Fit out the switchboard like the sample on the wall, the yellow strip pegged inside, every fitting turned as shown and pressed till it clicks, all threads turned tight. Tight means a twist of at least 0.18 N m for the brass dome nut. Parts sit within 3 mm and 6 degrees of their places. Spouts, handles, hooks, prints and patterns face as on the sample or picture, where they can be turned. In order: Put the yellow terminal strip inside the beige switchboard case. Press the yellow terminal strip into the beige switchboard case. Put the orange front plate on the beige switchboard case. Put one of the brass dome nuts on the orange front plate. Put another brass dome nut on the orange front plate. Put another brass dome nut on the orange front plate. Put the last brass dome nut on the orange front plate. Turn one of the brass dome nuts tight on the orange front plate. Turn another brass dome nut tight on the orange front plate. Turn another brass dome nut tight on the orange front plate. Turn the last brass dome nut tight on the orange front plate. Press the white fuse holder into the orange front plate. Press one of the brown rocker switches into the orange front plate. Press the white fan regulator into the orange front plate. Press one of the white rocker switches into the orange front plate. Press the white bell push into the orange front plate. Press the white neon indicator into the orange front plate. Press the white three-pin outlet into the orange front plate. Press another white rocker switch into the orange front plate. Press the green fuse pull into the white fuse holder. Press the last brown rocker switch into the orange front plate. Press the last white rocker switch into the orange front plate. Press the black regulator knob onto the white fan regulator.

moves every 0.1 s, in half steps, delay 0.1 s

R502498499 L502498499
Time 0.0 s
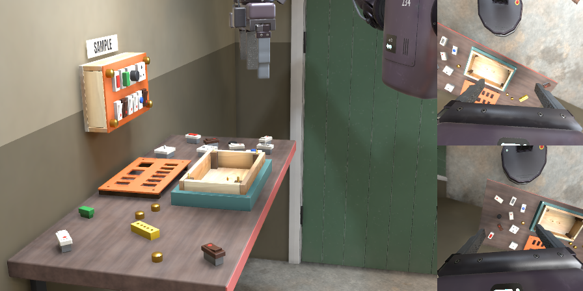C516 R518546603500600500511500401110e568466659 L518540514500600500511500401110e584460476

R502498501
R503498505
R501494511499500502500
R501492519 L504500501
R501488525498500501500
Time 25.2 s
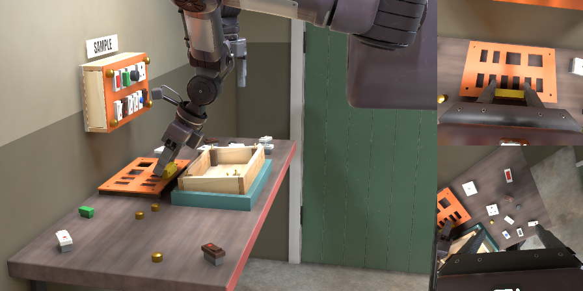C516 R504565608501600500563500578110e570485639 L465598549452587513526500597058e492495479

L549434462499484502500e509458490
L555444450499480502500e508466488
R501500496500500500460 L555464435500478500500e505476483
R503500484500498500460e490488493 L548482423498476499500e508470486
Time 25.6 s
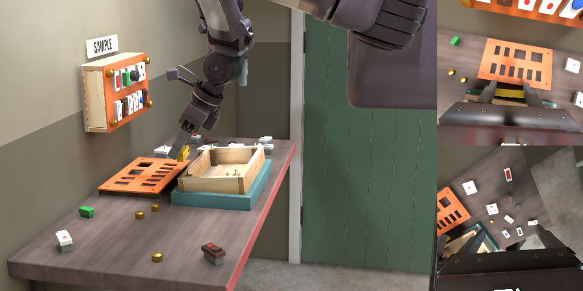C516 R505564607500600500563500578110e570485639 L475586541450586508515499599058e494487476

R506500466500494500460e488476486 L540494414498476499500e510466486
R512500441500490500500e482464478 L533498403500476500500e515462477
R518498413500486500460e471468472 L526500393500476500500e514464467
R520498391502482501460e458474466 L516502384500476500500e508480446
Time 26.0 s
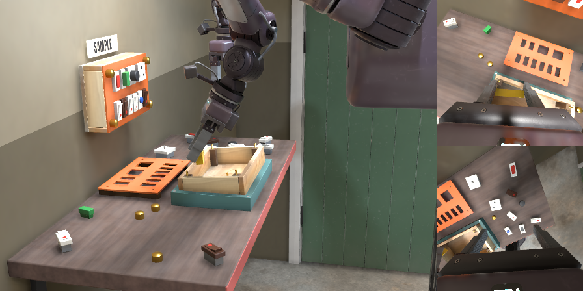C516 R506565600501600499560500580093e568480637 L484584523449586499498500600058e496479471

R522502379500480500460e451464454 L505506378500476500500e503494426
R522512377500478500469e443468445 L496512375498478499500e504508409
R522526377500478500500e432486442 L490518380498480501500e503524399
R524546378498478499500e418510438 L489532403499484502500
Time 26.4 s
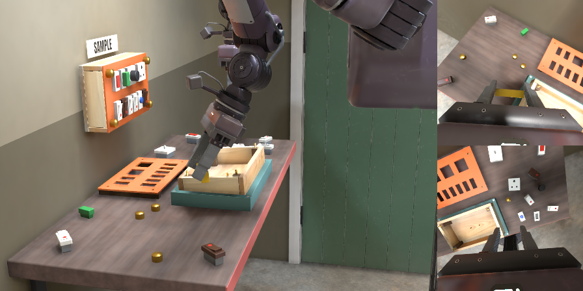C516 R511566575500600501547499588035e558472627 L485585497450586490480500598058e498476454

R524562380498480501500e410528431 L492544431500488500500
R522568392498482501500 L494550463e492548470
R519562408498484501500 L500550487e485560487
R515546436500488500500 L502538499e488550492
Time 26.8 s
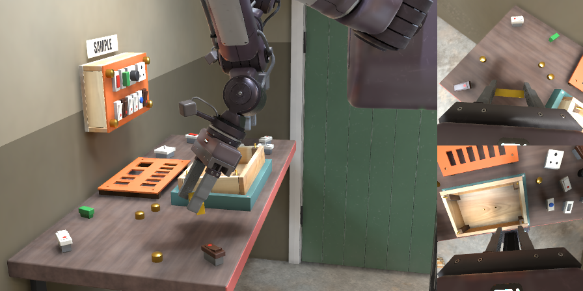C516 R515578549500600500533500595033e539477611 L483595481451586485471500596058e498485440

R510528461500492500500 L504520501e493534494
R507512483 L504508501e498518499
Le500506500
hold
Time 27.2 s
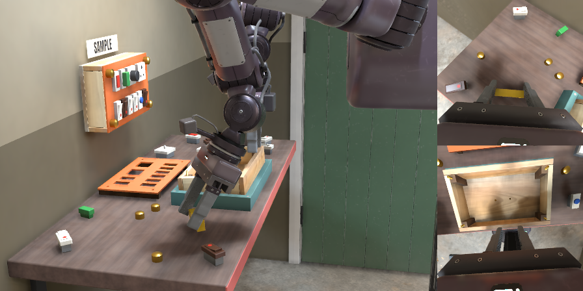C516 R517586538500600500526499597033e532481602 L483601480451586485471500596058e496492439

hold
hold
hold
R501500502 L503498503
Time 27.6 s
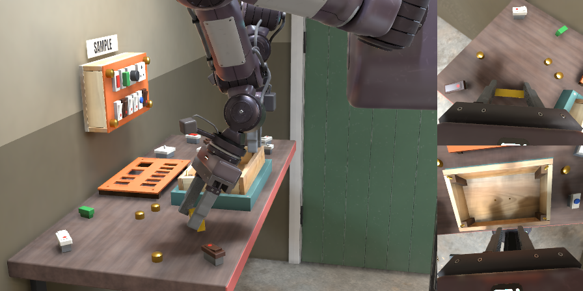C516 R517585539500600500526500597033e532480602 L483601480451586485471500596058e496492439

R503500505 L503498505
hold
hold
hold
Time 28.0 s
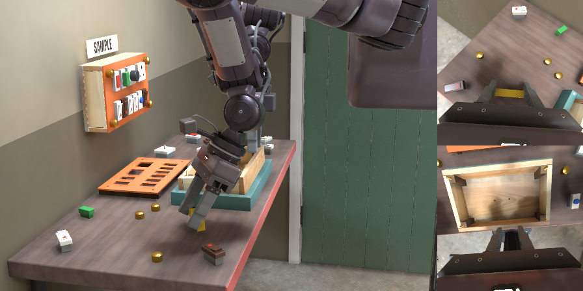C516 R517586539500600500526500597033e532481602 L483601481451586485471500596058e496492439

R502502501 L502502501
R502508501 L501506502
R502514501 L501510502499498502500
R502516501 L504514501
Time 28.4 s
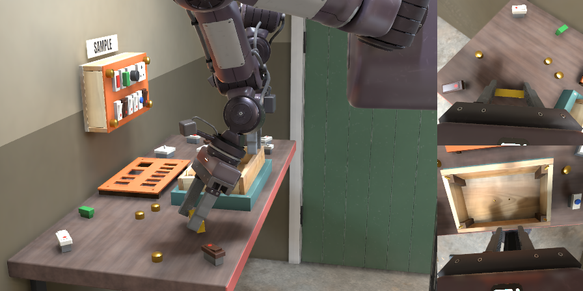C516 R517587539500600500526500597033e532481602 L483602481451586485471500596058e496493439

R504514501 L504512501e496518499
R504510501 L502506501500500500517e500516492
L502502501e500512492
hold
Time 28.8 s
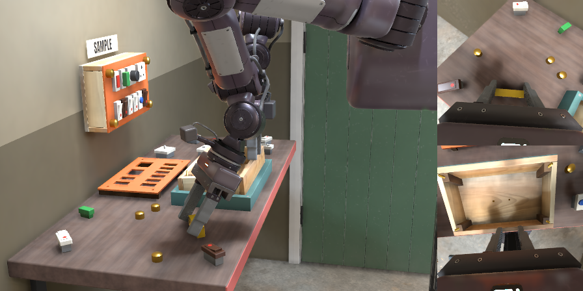C516 R517590539500600500526500597033e530483602 L483604481450585485470500596058e495496440

hold
hold
hold
R502500501 L504496501502500492500
R502502501 L506496502505500483500e521502452
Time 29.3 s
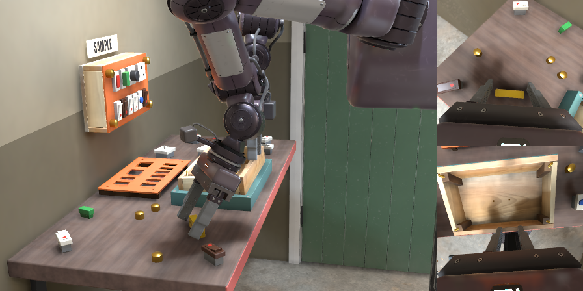C516 R517590539500600500526500597033e530483602 L483604481450585485471500596075e495497439

R502504501 L506496502509500469500e534520422
R502506501 L506496500513500456500e543530413
R502508501 L506498500517500444500
R504512501 L508500502521500437500
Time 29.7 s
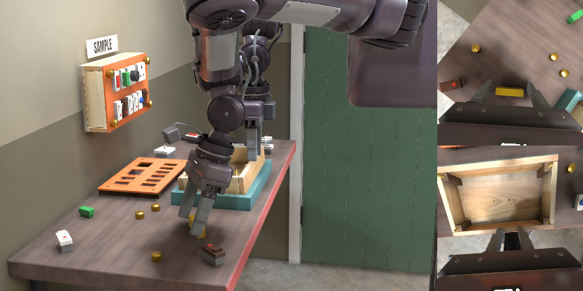C516 R517590539500600500526500597033e530483602 L484604481471595490470501595075e502499424

R501510502 L507498506521500435500
R501508502 L511498505521502435500
R502506501 L513500504520502433500
R504506501 L511500503520500435500
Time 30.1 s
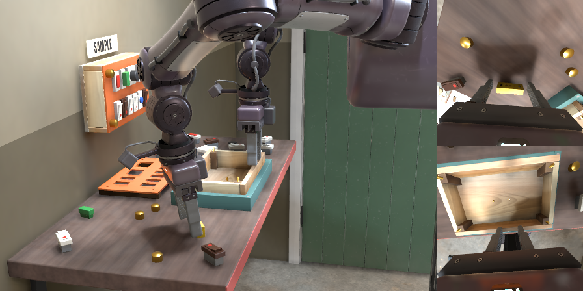C516 R517593539500600500526500597033e529485601 L485604481519598506471500596075e504502420

R504508501 L511502505518500441500e455518572
R504508501 L510502503516500448500e455516580
R503504503 L508500502511500464500
R503506503 L505500504508498480500
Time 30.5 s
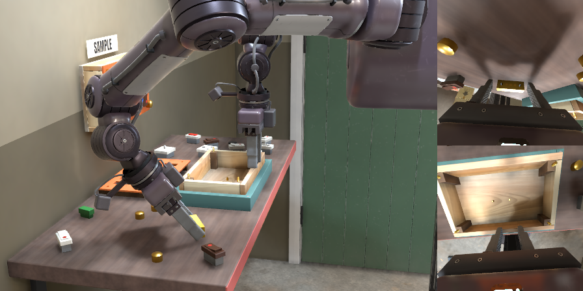C516 R517594539500600500526500597033e529486601 L486605482560578518472500596075e496506434

hold
L504500501501500498500
hold
hold
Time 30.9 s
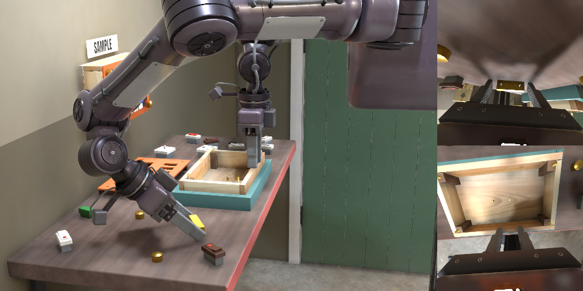C516 R517594539500600500526500597033e529486601 L487605482567571521471499596075e494508439

R503500503
R503496503 L503498503500500500460
L503498503500500500460
L503498503500500500460
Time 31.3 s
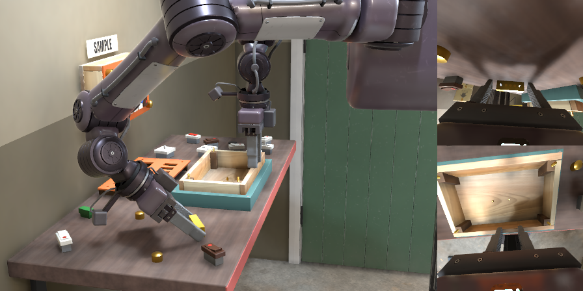C516 R517594539500600500526500597033e529486601 L487605482568571521471500596075e494508439

L504498501
L504498501500500500460
L504498501498500501460
L504498501498500501490
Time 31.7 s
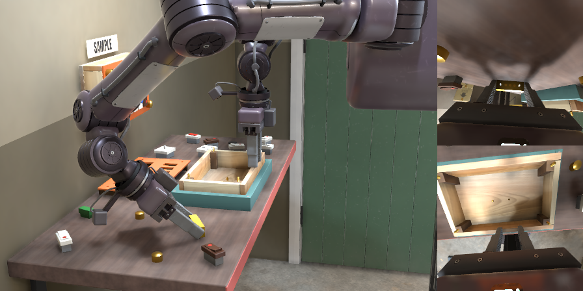C516 R517594539500600500526500597033e529486601 L487605482568570521471499596058e494508439

L504498501500500500490
L504498501500500500490
L502500501500500500500
hold
hold
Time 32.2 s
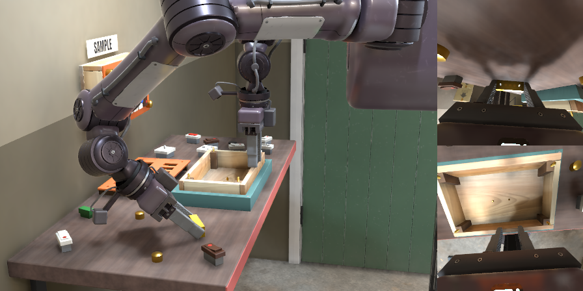C516 R517594539500600500526500597033e529486601 L487605482568571521471500596058e494508439

hold
hold
R500486515499502502500 L505488506499500504500
R497472532499506502500 L505472510498502508500
R491464558500510500500 L508450521495506515500
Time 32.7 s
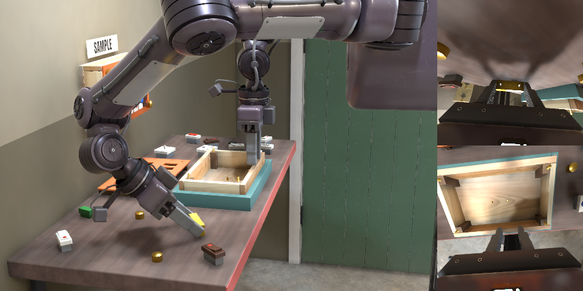C516 R517592541500600500527500596033e530485603 L487603483566572520471500596058e494507438

R487466584500514500500 L512434531494508521500
R483478606500518500500 L513436539492510527500
R479492619500520500500e563494575 L514450544493512531500
R476500622500520500500 L511468545492512533500
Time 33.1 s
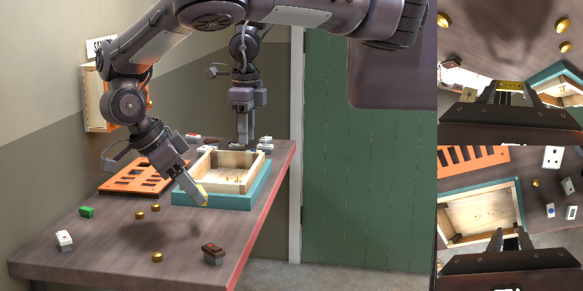C516 R513586561500600500539500592033e541482617 L489591490553584512478500598058e498499432

R476500620500522500500 L510484543495512532500
R479502619500522500500e560528558 L512492543497512532500
R478508616502520501500e550534548 L514496544496512534500
R482524609502518501500e537534536 L514498544496512534500
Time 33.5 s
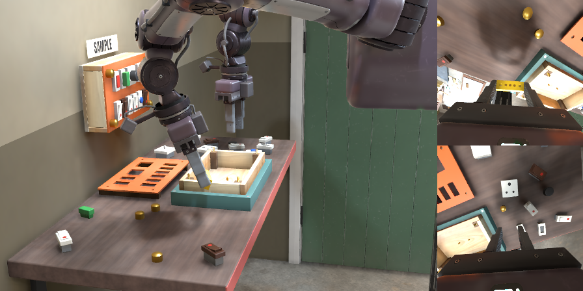C516 R508587588500600499553501585033e556484632 L491588499531595504487500599058e498494433

R484534593502516501500e525544528 L512498543496512534500
R489534566502512501500 L511498541498512533500
R493524538500508500500 L513498541498512533500
R498510514 L513498541500512534500e488482555
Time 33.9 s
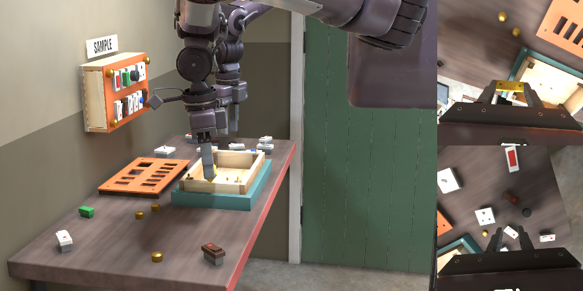C516 R504594606500600500562500578033e563493639 L493587509505600500497500600058e496491439

L513500539500512535500
R501498498 L513500539502512534500
L513502541502512534500
L511502541502512534500
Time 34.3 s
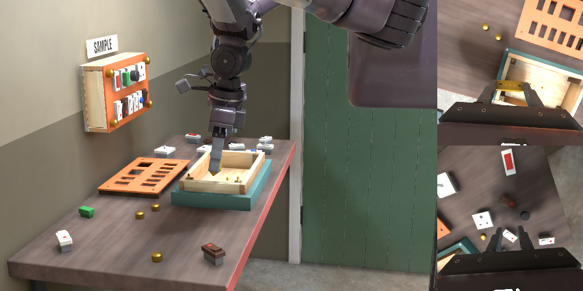C516 R504595607500600500563500578033e563493639 L496587519479598501506500600058e494488452

L513504541502512534500e503480593
L513504541504512535500e515470605
L513502541504514535500e520480606
L513502541505512533500e533482614
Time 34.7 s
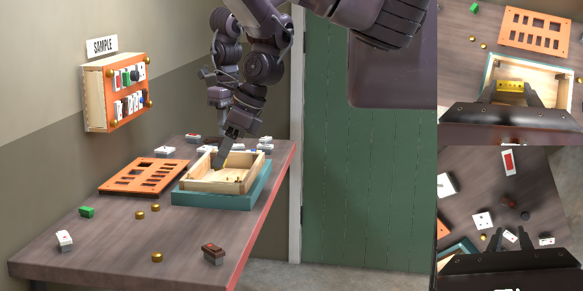C516 R504595607500600500563500578033e563493639 L498589528454589507516500599058e495483473

L511502539507512533500e551476622
L509500534508510530500e557482609
L508502528505508525500e546500585
L507506519503506518500
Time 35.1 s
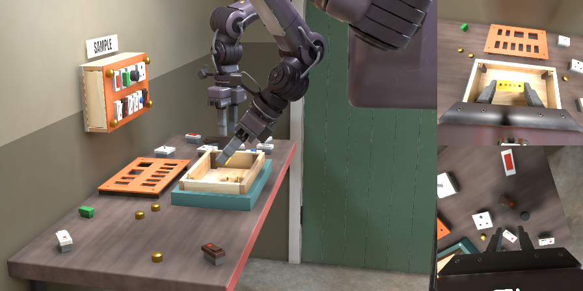C516 R504595607500600499563501578033e563493639 L500589537436575515524500597058e505479499

R501498496 L505512510503504509500
L503508503503502505500
hold
hold
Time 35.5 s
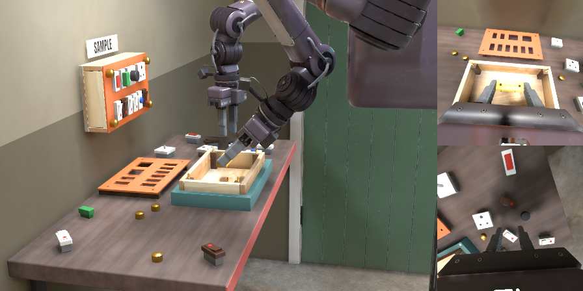C516 R504595607500600500563500578033e563493639 L500591540431570519526500596058e510483508

hold
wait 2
R501498496
R502498494 L502498494
R502498494
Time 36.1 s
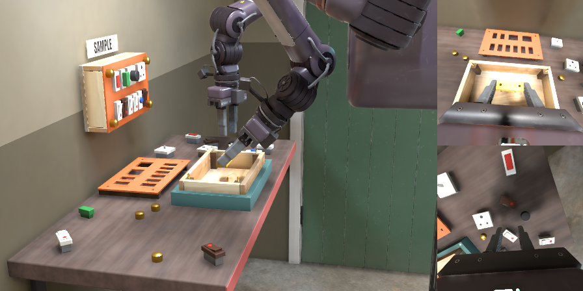C516 R504595607500600499563501578033e563493639 L501591540431570518526500596058e510483508

L501500496
hold
hold
L502504499
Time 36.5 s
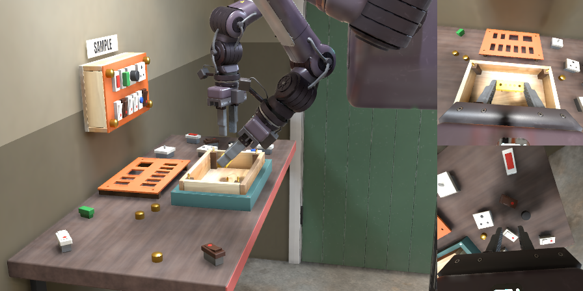C516 R504595607500600500563500578033e563493639 L500591539431570518526500596058e510483508

L501510498
L501518498e485524495
L501524496e476538491
L501526496e484536497
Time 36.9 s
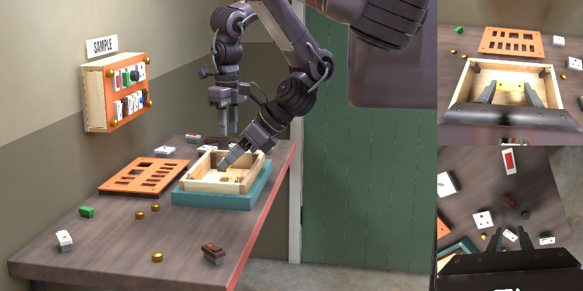C516 R504595607500600499563501578033e563493639 L500594539431570518526500596058e509486509

L501526498
L502522499
L505516497
L503512497
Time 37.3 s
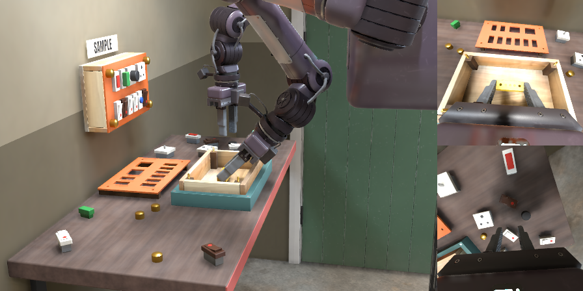C516 R504595607500600499563501578033e563493639 L500600539431570518526500596058e507492510

L503512497
L501510496
L501506498
L502502499
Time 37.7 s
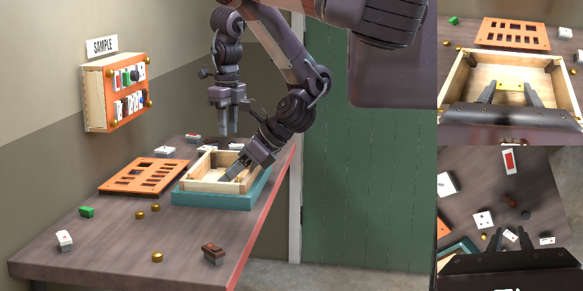C516 R504595607500600499563500578033e563493639 L500602539431570519526500596058e507494511

hold
R501498498
hold
L502502499501500498513
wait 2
